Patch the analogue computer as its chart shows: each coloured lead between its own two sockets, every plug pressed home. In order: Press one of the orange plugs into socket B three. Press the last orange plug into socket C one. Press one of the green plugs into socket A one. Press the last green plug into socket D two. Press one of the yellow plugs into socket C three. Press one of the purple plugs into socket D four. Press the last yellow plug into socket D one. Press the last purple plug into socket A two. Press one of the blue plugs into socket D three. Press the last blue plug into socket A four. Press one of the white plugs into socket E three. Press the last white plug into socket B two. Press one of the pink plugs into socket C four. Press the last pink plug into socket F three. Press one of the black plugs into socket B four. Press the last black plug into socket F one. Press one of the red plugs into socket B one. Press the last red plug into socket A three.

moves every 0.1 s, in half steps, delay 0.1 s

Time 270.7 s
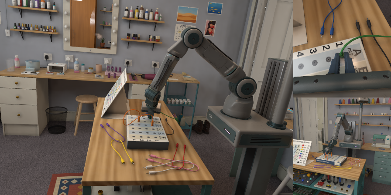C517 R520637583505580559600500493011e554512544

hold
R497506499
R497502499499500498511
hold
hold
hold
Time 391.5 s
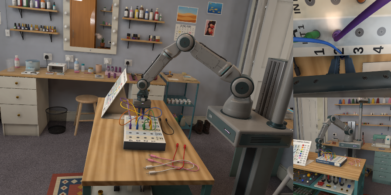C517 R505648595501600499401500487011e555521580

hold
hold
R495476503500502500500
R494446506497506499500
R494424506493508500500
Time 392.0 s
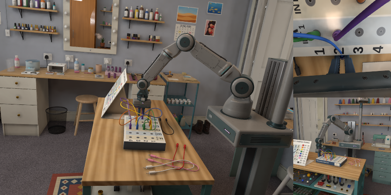C517 R504644595500600499401500488011e557517580

R492418502488512500500
R485428490478524499500
R477444476468534500500
R467462468463540503500
R465476465460544507500
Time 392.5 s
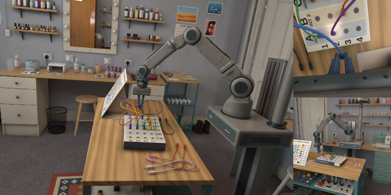C517 R501625593497598480400499510011e565511586

R463482461459544510500
R463482464460542512500
R463490464462540515500
R464500466466538518500
R468512473472530516500
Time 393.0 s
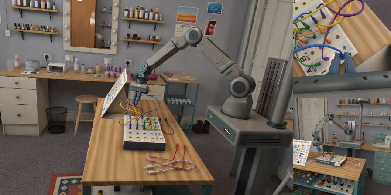C517 R491620583474584453412500548011e570514598

R474518480479520512500
R485516490488510507500
R494508497
hold
hold
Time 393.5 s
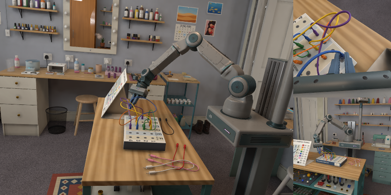C517 R487622579462575447419500558011e572518604

R498504501500500500500
hold
hold
R498520497
R500536493499500498500
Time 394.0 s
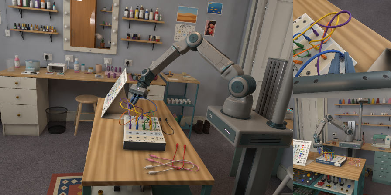C517 R487622579461575447419500558011e572519604

R500542496
R499538498
R498530501
R497522499
R497518499
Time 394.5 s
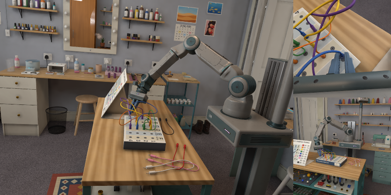C517 R488631578462575446419501558011e570525607

R497514499
R497512499
R498512501
R497514499
R497514499
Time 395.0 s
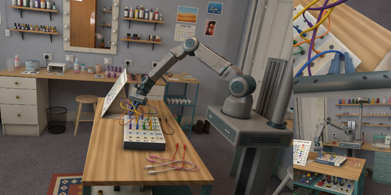C517 R488634578462575446419501558011e569527607

R498512501
hold
hold
R498518501
R497526499
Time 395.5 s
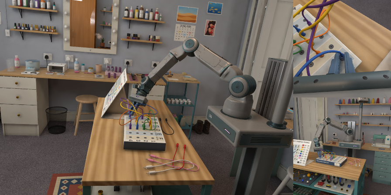C517 R488635578462575446419500558011e569528608

R497530499
R497534499
hold
hold
R498518501
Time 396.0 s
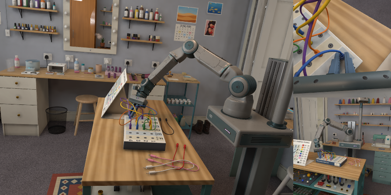C517 R488637578461574445419500558011e568530609

R498512501
R498510501
hold
hold
R498510501502500499511
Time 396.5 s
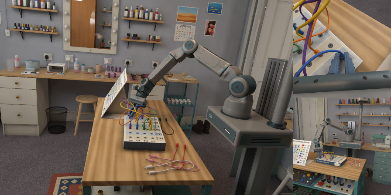C517 R488637578462575446419501558011e568530609

hold
R496508500
hold
R504490507
R513466522e528456500
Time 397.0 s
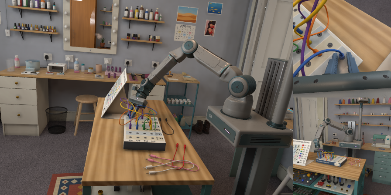C517 R488637579462575446419500558022e569529608

R523442535e541438499
R531426540501498497500e553430499
R534416538502498496500e557422490
R535406524507494496500
R535398505511490496500
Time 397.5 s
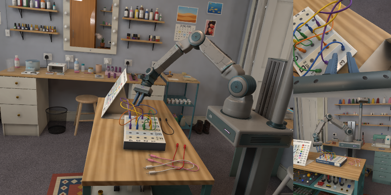C517 R496619588463577447418500558022e577516607

R536394486516486495500
R534406464524480502516
R531432438537472511500
R524456419545464518500
R516474409546462524500
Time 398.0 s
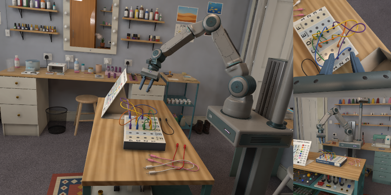C517 R505594579468586461410485540038e589493589

R514484409546462526500
R514488409544460527500
R511490405542458529500
R508494403538456529500
R507496405534458526500
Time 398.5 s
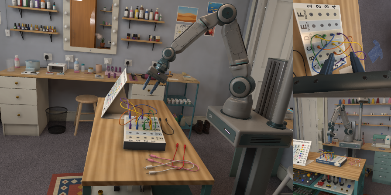C517 R510589551454587484413452487038e599479565

R505500414530462524500
R504502421527466522500
R502504429521470520500
R501504434517472518500
R503506438516474516500
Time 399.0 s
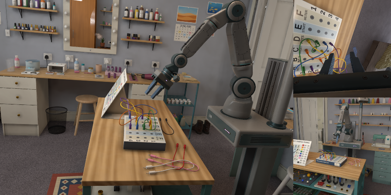C517 R511589531441580488434444450038e601477549

R505506437517474518500
R505506430518472519500
R505508425521470520500
R506512420522466522500
R509518404527460526500
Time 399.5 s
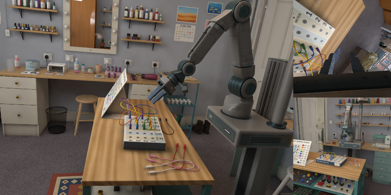C517 R513590512431571484462446425038e602478534

R513530392530456531500
R518550389533456532500
R522568399536458530500
R525586416540462528500
R526600434539466526500e486580366
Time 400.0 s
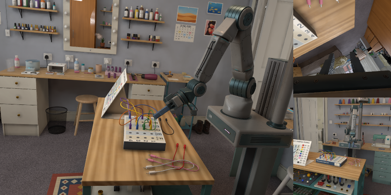C517 R519604485422557476509471405038e594489508

R524610451538470522500e514602346
R524608462533474517500e542616343
R523598472524482509500e551606373
R518586480514490501500e534582420
R514574485507494496500
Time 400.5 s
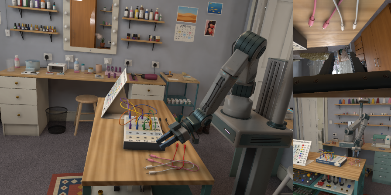C517 R526630475420554474531499405038e599517474

R512558488505496492500
R506532494
R502512499
hold
hold
hold
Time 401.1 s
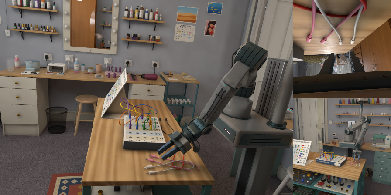C517 R527638474423557473533500405038e599523471

R478518494500502500491
R459534489500504500500
R448542487500504500500
R452542489500504500500
R465542492
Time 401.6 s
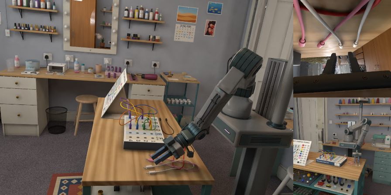C517 R518645471422557476530500405029e594531469

R484540496
R495530499
R497520499
R497512499
R497512499501500497472
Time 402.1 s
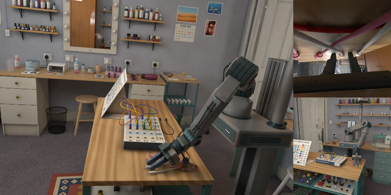C517 R516650471421556476530500404029e592538467

hold
hold
R498512497499500498500
Re501494502
hold
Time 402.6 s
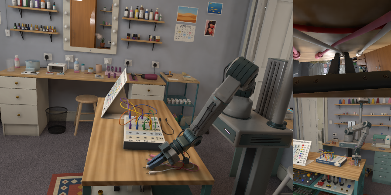C517 R516650471421556476529500404011e592537467

hold
hold
R500484500500502496500
R503452501501504495500e538440505
R505414504501506495500e561412513
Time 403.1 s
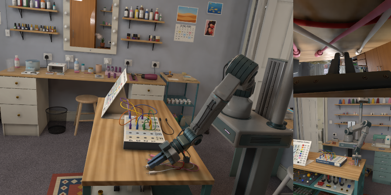C517 R516646471422558477528500404011e594532468

R510396506501506495500e566392529
R511388507503508494500e571386542
R510386508503510494500e585396543
R511386510502514492500e594406545
R509388511502516492500e597418547
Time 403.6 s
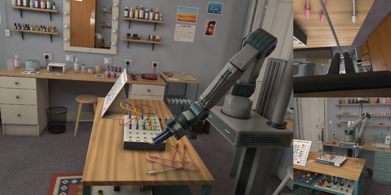C517 R520615473424563485520500402011e612505478

R507388512502516492500e601432545
R508388514502516492500e601444545
R508388514502518492500
R505388513499518491500
R504392511499518491500
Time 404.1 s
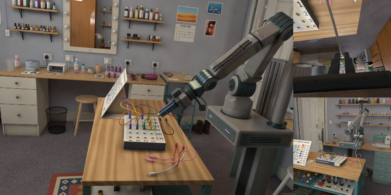C517 R523584476428569497505500400011e632491491

R504400511502516492500
R502416508502514492500
R499430505500514493500e541496515
R496436505499514494500e536498509
R497438502500512493500
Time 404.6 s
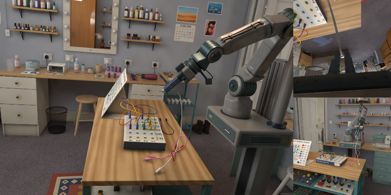C517 R525561479433574506491500400011e641487497

R498438504500512493500
R496440505500512493500
R495444503499512494500
R497454502499510494500e515500505
R497474502500506496500e515502503
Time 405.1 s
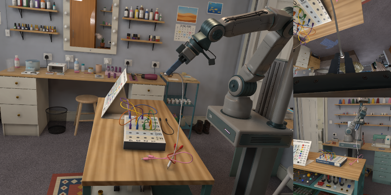C517 R525544480439578512481500402011e641486499

Re516500504
hold
hold
hold
hold
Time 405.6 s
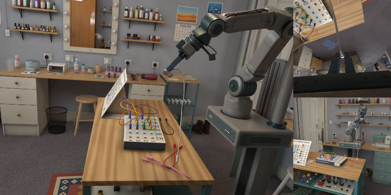C517 R525543480440579513480500402011e641486498

R495504496
hold
hold
hold
hold
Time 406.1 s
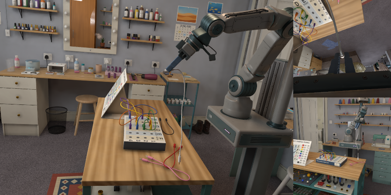C517 R525543480440579513480500402011e641487498

hold
hold
hold
hold
hold
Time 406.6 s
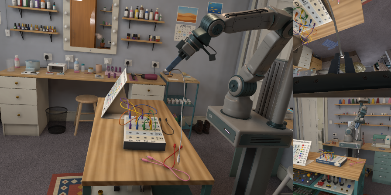C517 R525543480440579512480500402011e641487498

hold
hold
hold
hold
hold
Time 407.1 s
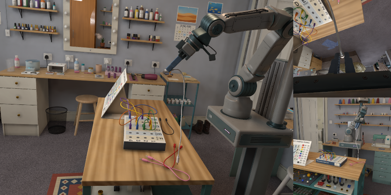C517 R525543480440579512480500402011e641487498

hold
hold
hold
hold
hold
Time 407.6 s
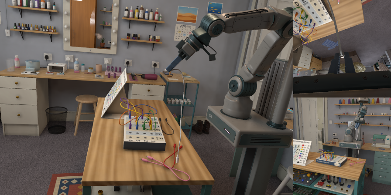C517 R525543480440579512480500402011e641487498

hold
R489502502497508488500
R483500503494518474500
R476500503489526462500
R475498501483530455500
R476496498479534452500
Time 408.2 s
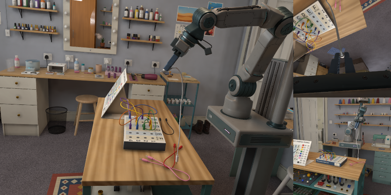C517 R522543480460590515466500406011e624488496

R473494497477536453500
R469496495475540457500e406526497
R468496493473544462500e414526504
R467500491474550471500e430522511
R464502491475554477500e446516515
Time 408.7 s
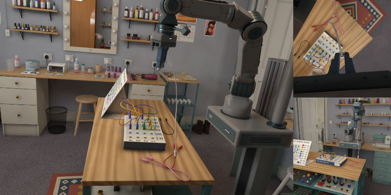C517 R515542479500600500433500425011e596497495

R462504490476558484500e462510515
R460504491477560485500e476504514
R460506491477560488500e487498513
R459506489477558493500e499492510
R456508489479558496500e511488507
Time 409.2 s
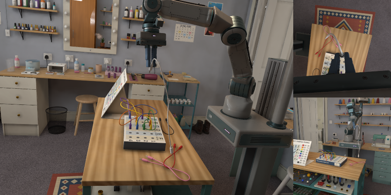C517 R505543477507597475404500471011e585501498

R457510490478560499500e520486502
R457516490479562501500e529484494
R458522492483562503500e536486486
R460528491488562503500e541488478
R461534493490562503500e544494472
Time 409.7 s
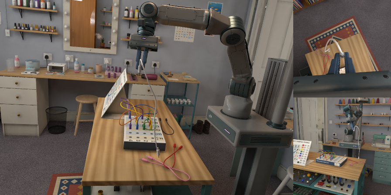C517 R495546475488591459404500527011e588501496

R460538496491564505500e545500466
R463540496493564504500e544506460
R463540496494564506500e542514457
R464542502495562508500e542520452
R473546518495562508500e544522453
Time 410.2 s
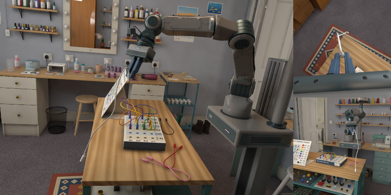C517 R486556474462587468436500577011e594507485

R485548534497560506500e546522457
R499548549499552505500e548518463
R508546560499544505500e545512469
R512546565499538505500e542510473
R516548567499536503500e536514474
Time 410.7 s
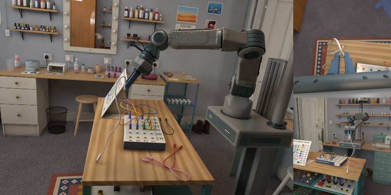C517 R485568486445583488479500598011e602513476

R519550568501536502500
R522552573501534502500
R524554576500532500500
R529556581502530499500e517514485
R529560581502530499500e512518486
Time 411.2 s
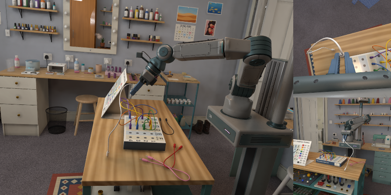C517 R491579503443582504508501600011e604517472

R528564576500528500500e506516487
R526570568500524500500e499516491
R520578558502522499500e494520490
R515584542502518499500e489526490
R510588529499512498500e485530490
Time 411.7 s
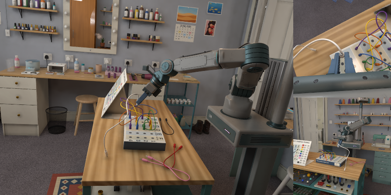C517 R499599524446582519533500594011e600526468

R507590519499508498500e483534491
R504590514500506500500e485538490
R502578511500506500500e488538488
R501560509
R500534504
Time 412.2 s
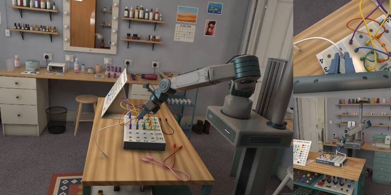C517 R501620529447582523540500592011e593537466

R498514501
hold
hold
hold
hold
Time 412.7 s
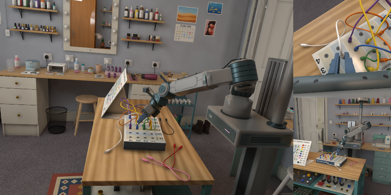C517 R501623529448582523540500592011e593538466

R499502498
hold
R497502499
hold
hold
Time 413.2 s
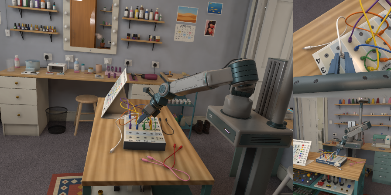C517 R501623529447582523540500592011e593538466

hold
hold
hold
hold
hold
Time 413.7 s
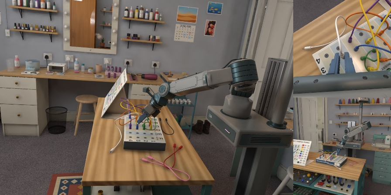C517 R501623529447582523540500592011e593538466

hold
hold
hold
R498518501
R499532505503502501500
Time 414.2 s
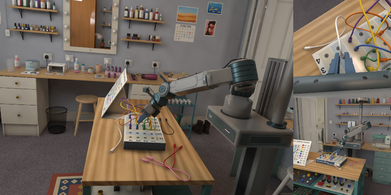C517 R502624529448582523540500592011e593539466

R498536504
R498532501
R498526501
R497522499
R497516499
